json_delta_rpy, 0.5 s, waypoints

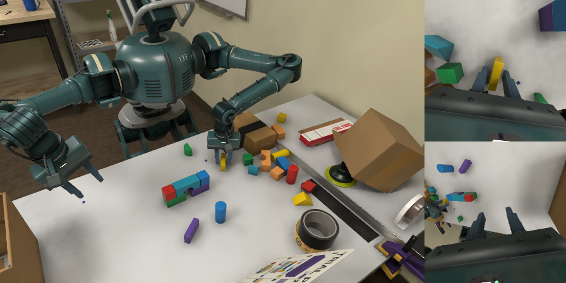R 446 -361 236, -5 31 -95, 16 -93 -32, 46. L 354 87 26, 0 1 -100, -58 -82 -1, 33. Base. Camera 999 -353 744, -67 41 -63, 52 85 0

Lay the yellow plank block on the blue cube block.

{"right": {"position": {"x": 0.0, "y": -0.1, "z": -0.2}, "grip": 0.76}, "left": {"position": {"x": 0.0, "y": 0.0, "z": -4.0}, "rotation": {"roll": 0.0, "pitch": -0.1, "yaw": 0.0}, "grip": 0.00}, "base": {"forward": -0.1, "left": 0.0, "turn_left": 0.0}}
